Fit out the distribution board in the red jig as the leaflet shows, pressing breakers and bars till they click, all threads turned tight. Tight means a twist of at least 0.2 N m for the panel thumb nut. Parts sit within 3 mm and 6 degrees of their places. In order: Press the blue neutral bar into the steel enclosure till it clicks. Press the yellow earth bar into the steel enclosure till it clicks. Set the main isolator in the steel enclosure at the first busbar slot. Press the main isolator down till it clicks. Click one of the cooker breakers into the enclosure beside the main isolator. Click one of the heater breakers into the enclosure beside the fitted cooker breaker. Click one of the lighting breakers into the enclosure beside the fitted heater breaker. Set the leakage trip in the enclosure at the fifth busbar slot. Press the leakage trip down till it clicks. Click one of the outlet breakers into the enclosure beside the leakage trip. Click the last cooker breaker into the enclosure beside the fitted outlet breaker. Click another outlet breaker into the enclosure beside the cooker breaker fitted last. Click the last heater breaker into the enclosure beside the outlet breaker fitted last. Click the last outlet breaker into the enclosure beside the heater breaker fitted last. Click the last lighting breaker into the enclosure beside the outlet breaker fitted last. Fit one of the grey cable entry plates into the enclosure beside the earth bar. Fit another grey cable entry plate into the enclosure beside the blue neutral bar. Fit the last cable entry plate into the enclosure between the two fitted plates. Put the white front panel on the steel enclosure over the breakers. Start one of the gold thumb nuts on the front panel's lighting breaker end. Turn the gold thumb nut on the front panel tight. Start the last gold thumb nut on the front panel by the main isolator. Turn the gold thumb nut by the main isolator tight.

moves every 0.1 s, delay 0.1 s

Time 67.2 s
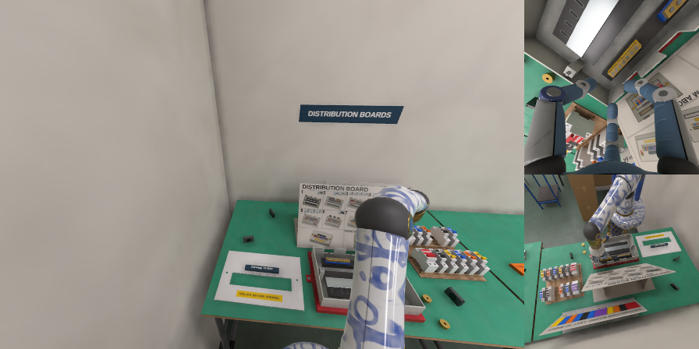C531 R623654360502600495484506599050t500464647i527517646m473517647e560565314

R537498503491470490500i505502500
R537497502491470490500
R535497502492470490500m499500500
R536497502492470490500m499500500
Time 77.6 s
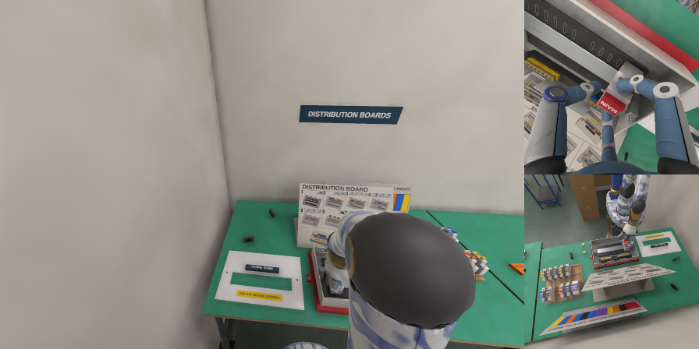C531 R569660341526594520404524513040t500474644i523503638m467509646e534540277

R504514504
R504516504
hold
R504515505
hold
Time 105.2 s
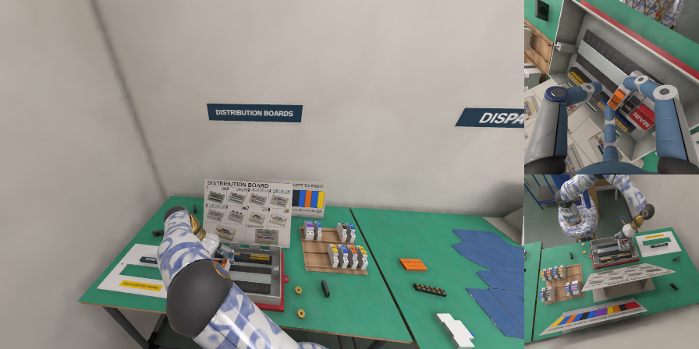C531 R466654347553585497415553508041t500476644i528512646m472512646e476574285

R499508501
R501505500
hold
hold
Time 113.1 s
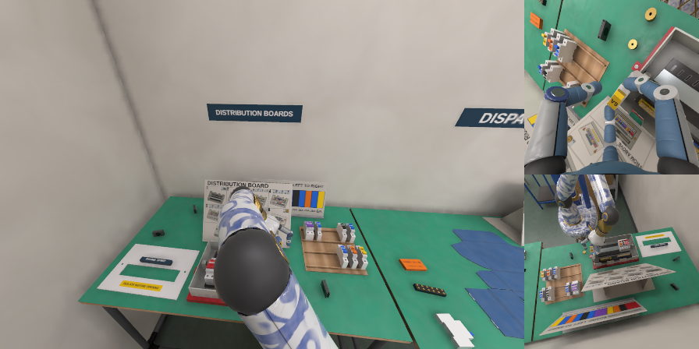C531 R514638355555584496417555506041t500476644i527512646m471512646e496555284

R446491490500501501500e484510495
R447491491e484512497
R447492491
R447496491
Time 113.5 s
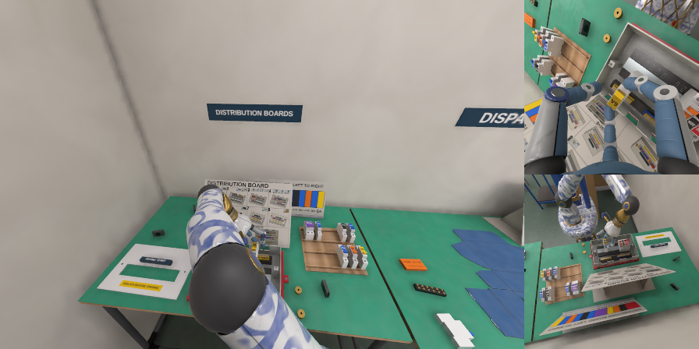C531 R491634351554584496416554507041t500476644i527512646m471512646e489559281

R450504491
R465523494
R482540498
R494540500e486517504
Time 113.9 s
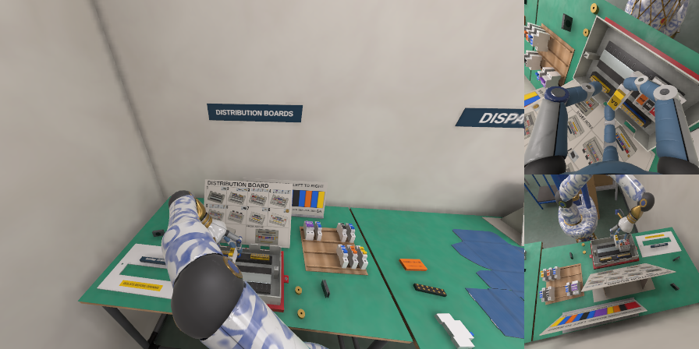C531 R473640348554584496417555507041t500476644i527512646m471512646e481567282

R499530500
R500515500
hold
R500500500
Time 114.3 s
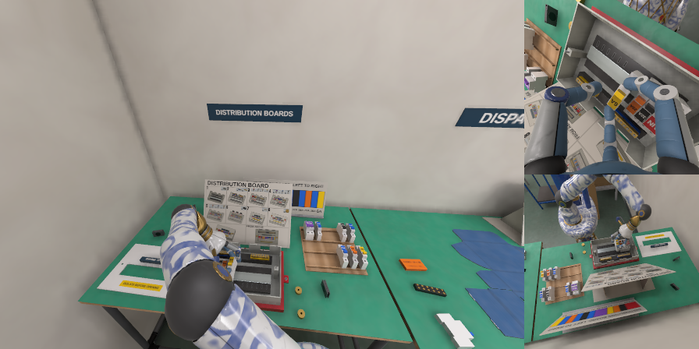C531 R472651348554584496416554507041t500476644i527512646m471512646e477572283

hold
hold
R498502500
R496505499500500501500
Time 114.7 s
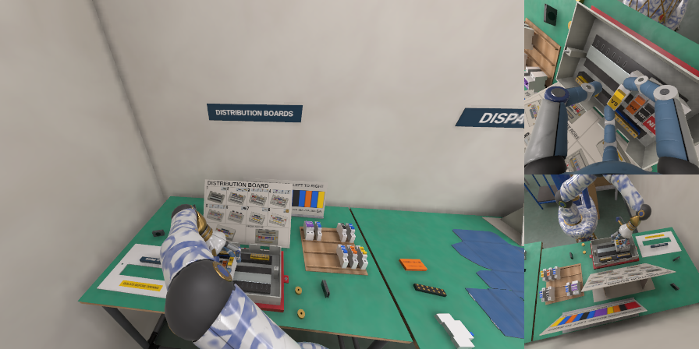C531 R472652348554584496416554507041t500476644i527512646m471512646e477572283

R495506499501500502500
R496505499
R497506499
R499508499
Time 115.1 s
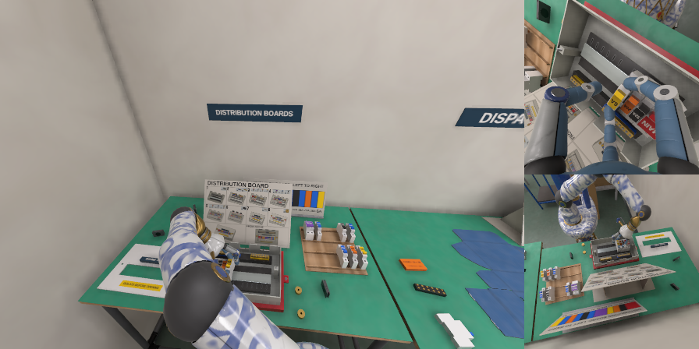C531 R470654347553585496415553508041t500476644i527512646m471512646e476573283

R500506500
hold
hold
hold
R502503499502500507500
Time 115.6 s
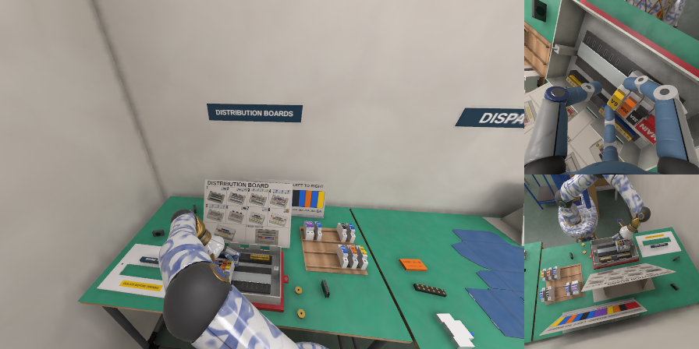C531 R470656347552585496415553508041t500476644i527512646m471513646e476574283

R503507498505500512500
R503508497510499513500
R502510497514498513500
R503511497516498513500
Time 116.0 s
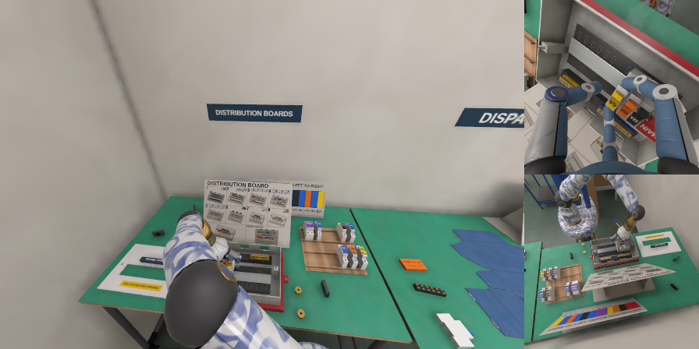C531 R470659347540592504409540511040t500476644i527509645m471511645e480566279

R505512497515498511500i491502500
R505511499510499506500
hold
R503509503501500499500i495504503
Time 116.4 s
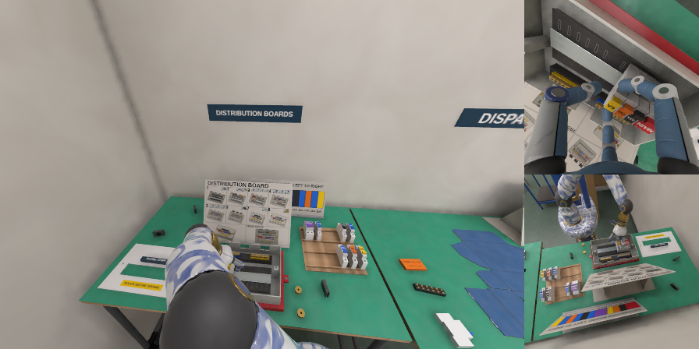C531 R470660346524594522403521514040t500476644i523506640m466511647e486557271

hold
Rm515498496
R504506503t500496501i499506504m512500497
R504504503t500490502i506510506m505504499
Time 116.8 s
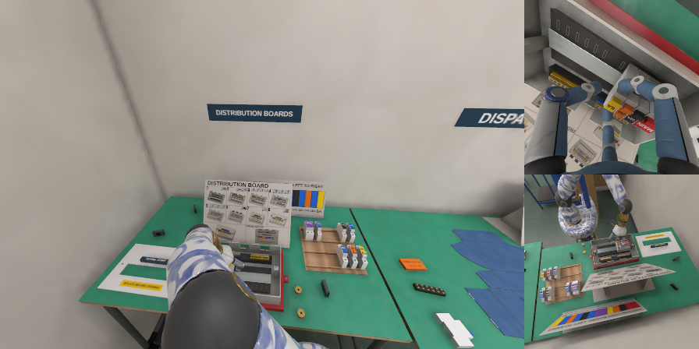C531 R470660346523595522403520514040t500476644i523506641m466511647e487557271

R503501503t500485502i511513506m499507500e495503496
R502499503i513511506m497506500
R501500502i514513506m498506500
R500499501i514514505m499504500
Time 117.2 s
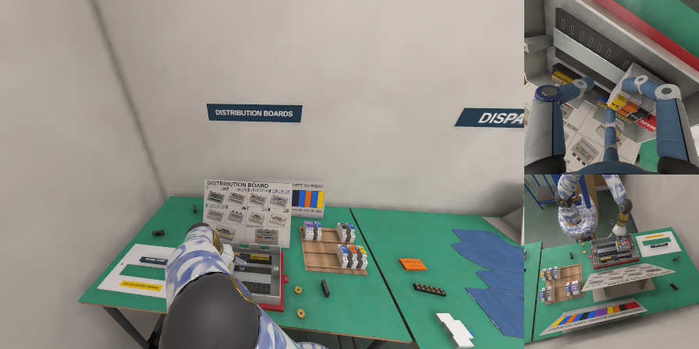C531 R471658346524594522403521515055t500461646i527511643m465518647e487557269

R500488501i515515505m500502500
R502477501500502499500i515516504
R514476505498513500500i505506500
R525481510495525501500i496497499
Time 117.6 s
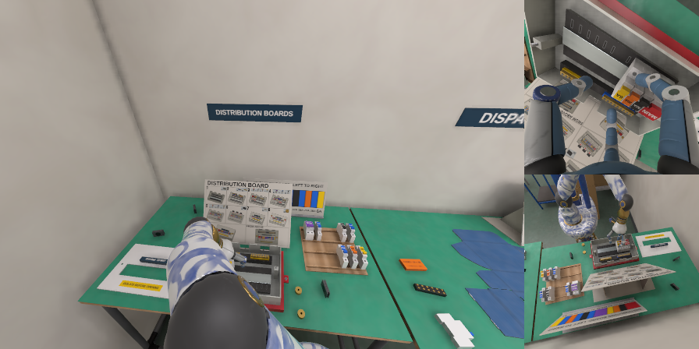C531 R472652347525594521404522518070t500460646i541526648m465520647e489555268

R531490514493531501500i493494498
R533497514493533501500e496511527
R534500513493533502500e497513529
R535500514493533502500e500513532
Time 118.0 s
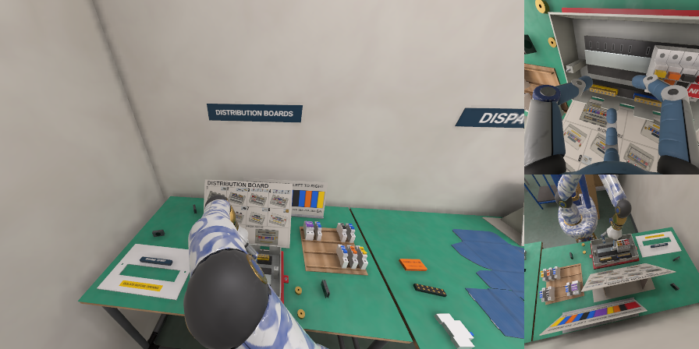C531 R485648351528596500422523557065t500460646i536521647m465520647e489557277

R535500514493533502500
R534500514493533501500
R535500513493533501500
R535500513493533502500
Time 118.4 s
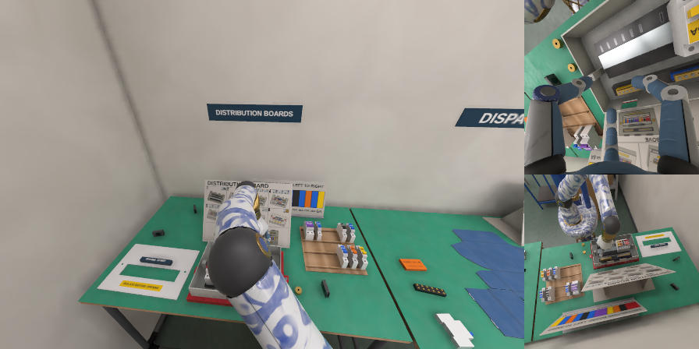C531 R500648357520595477459530586065t500460646i535521646m465520647e491563292

R535499513493533502500
R535500513493533502500e519516534
R535500513493533502500
R536500513493533502500
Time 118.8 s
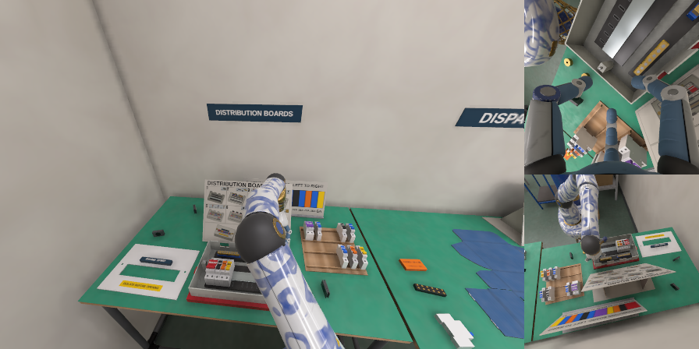C531 R515648362501592461504539592065t500460646i535521646m465520647e498569307

R537500512493533502500
R535500512494533502500
R535500514494533502500
R534500517494533503500
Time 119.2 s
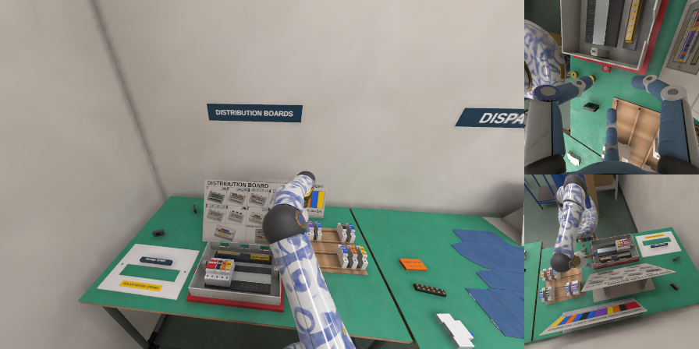C531 R530648368478588457547548574065t500460646i535521646m465520647e512574319

R532500523496533504500e546507516
R530499529498533504500e549506513
R527498535500533505500
R524499540501534506500
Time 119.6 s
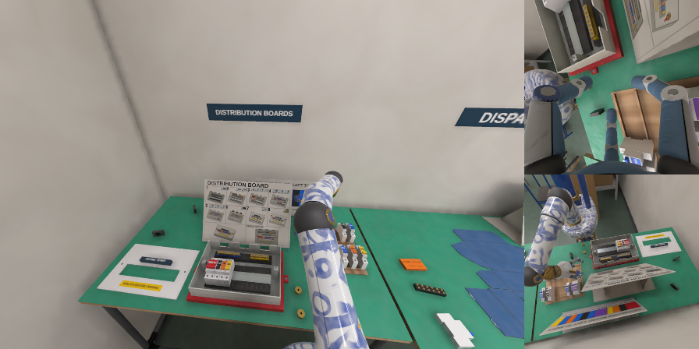C531 R542648379454583469573555541065t500460646i535521646m465520647e530579327

R523499543502534507500
R522499542502532506500
R516502533502525505500
R510505522502517503500
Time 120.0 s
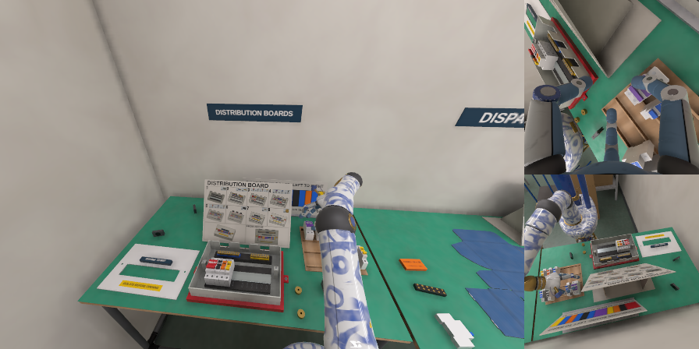C531 R552648397438579496579562503065t500460646i535521646m465520647e546585331

R504504511502508501500
hold
hold
hold
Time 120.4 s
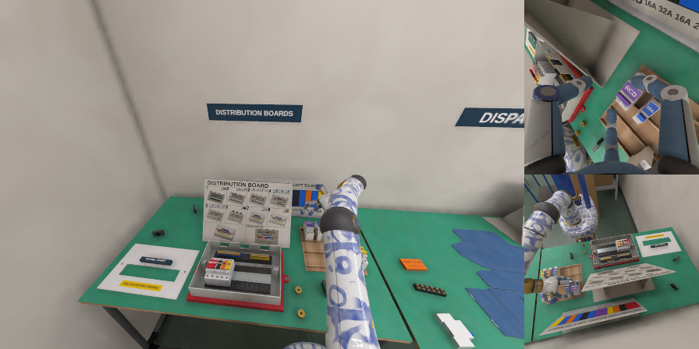C531 R554649402437577504577563496065t500460646i535521646m465520647e549587332

hold
hold
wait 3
R500509499500501501500
R500517497499502502500
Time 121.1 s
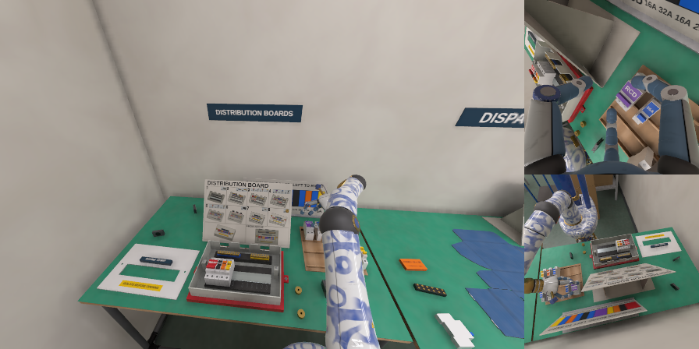C531 R553649402437578505577563496065t500460646i535521646m465520647e549587331

R500520498
R500519499t500502500i498499500m502498500
R499513500t500508500i493496500m507496500
R500507500t500505500i496497500m504498500
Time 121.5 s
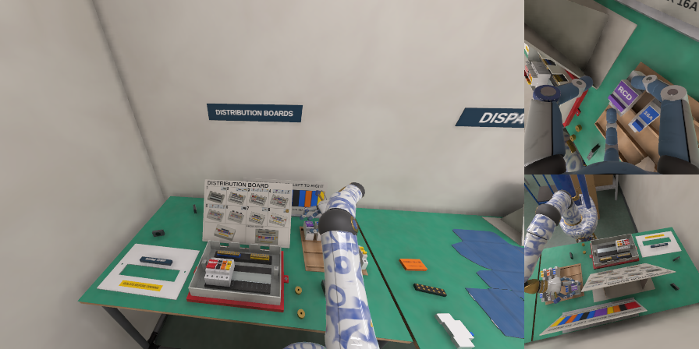C531 R553658401436576505576564494063t500461646i534520646m466520647e549589332

Rt500504499i495497499m506497499
Rt500501500i499499500m502499500
Rt500504500i496498500m504497500
Rt500503501i501500501m500500501
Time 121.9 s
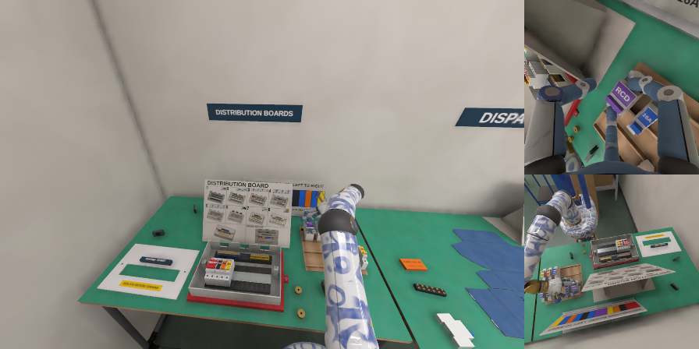C531 R553659401436577505576564495052t500467646i530517646m470517647e549590333

Rt500504500m499500500
Rt500501500i496498499m505498499
Rt500504498i491495497m510495497
R500498500t500508497i486492495m514492495
R499488500t500507498i487493496e497497500
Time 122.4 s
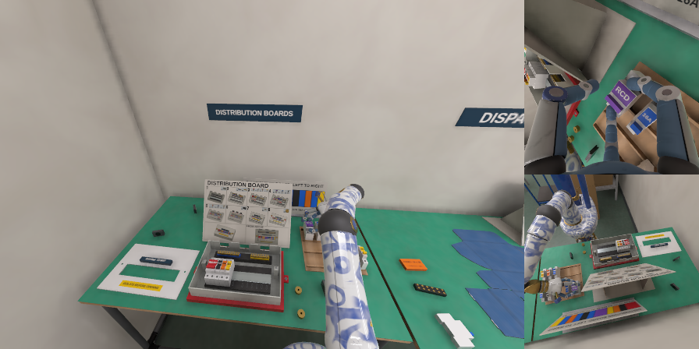C531 R553659401436577505576564495046t500472645i529516646m472515647e549590333

R499477497
R494473487t500501500
R489475475
R482480463t500493503i497502501m503502501
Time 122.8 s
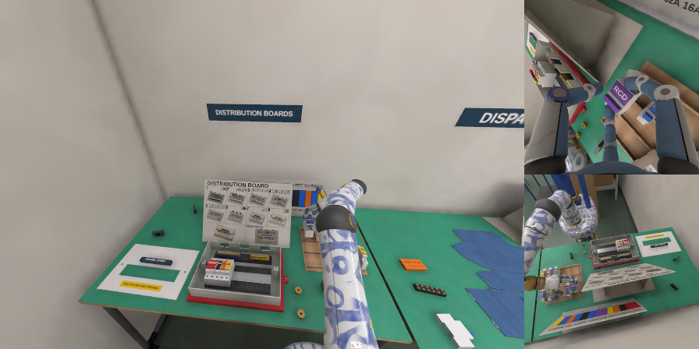C531 R552650397436577505576564495040t500478644i528512646m472512646e546585331

R478487454i496503501m503503501e469461475
R476491452i495503501m504503501e471464472
R474491453i494500499m506501499e475466469
R470490456499499501500i493499499e477468466
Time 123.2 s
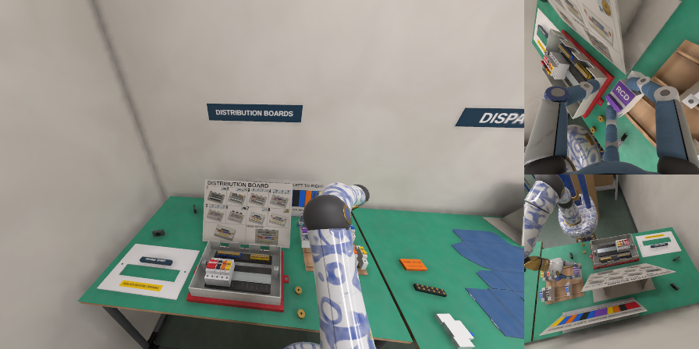C531 R542644378436577506576564495048t500471647i529517648m471517648e534567320

R464490461i493497498m507498498
R457490469i492497498m508497498
R452490475
R450490480499500500500i491496497m509496497
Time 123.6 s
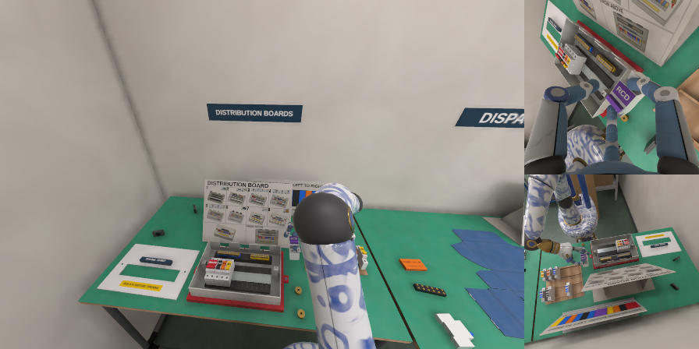C531 R526640363435576506576565495048t500471647i529517648m471517648e525554304

R450490484i490496497e487484467
R450491485499500500500i490495497m510496497
R449491484i489496497m511496497
R449490484i489496497
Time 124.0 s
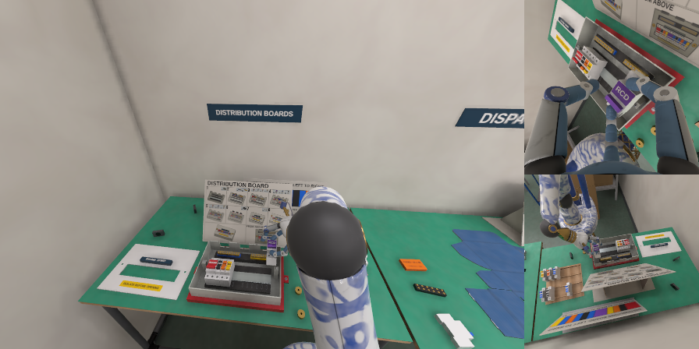C531 R504637356436577506576564494047t500471647i528516648m472516647e520546289

R450491485i488496496m512496496
R451496485
R454504486499501501500i487496496m513496496e493499487
R468523491i487496496m513496496e482506502
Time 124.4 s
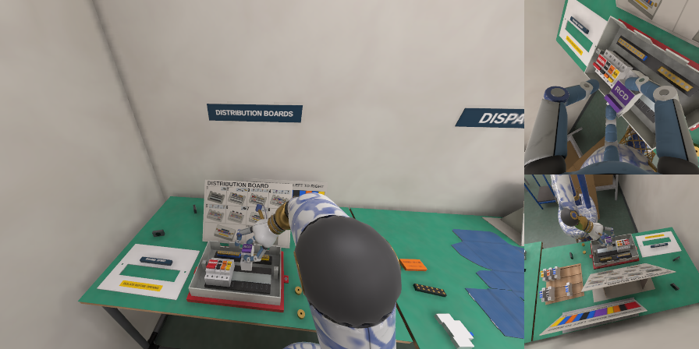C531 R482634349436577506576564494046t500471647i528514647m472515647e520542277

R483539496500500500500i486497496m514496496e476512515
R495538499i486497495e479513518
R500528500i485497495m515497495
R502515500
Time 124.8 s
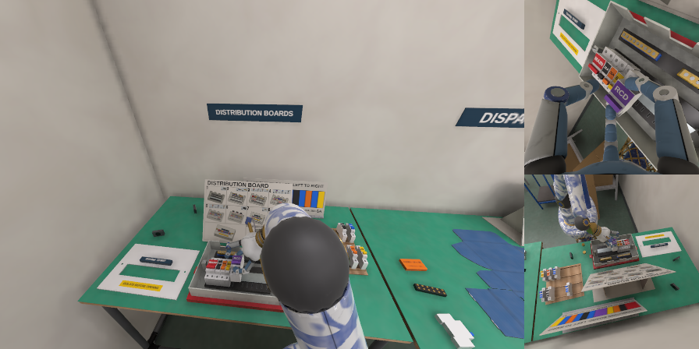C531 R475649347436577505576564493045t500471647i528514647m472514647e511546281

Ri484497495m516497495
hold
Rm517497495
Ri483497494m517497494
